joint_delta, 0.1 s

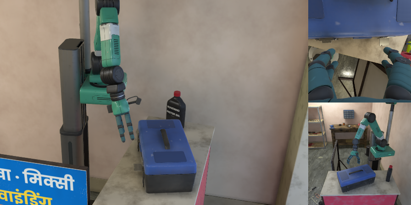R joints 75 27 127 49 17 -41, 228 -412 151, 28 -19 -94, 13 -96 24, 118, tips 18 -67 146, 18 66 147, -18 67 146, -18 -67 146. Torso joints 822. Camera 379 -1816 948, -3 91 -42, 100 5 4

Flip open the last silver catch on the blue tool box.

R500470522516513503501t500500500i500501500m500500500r500500500
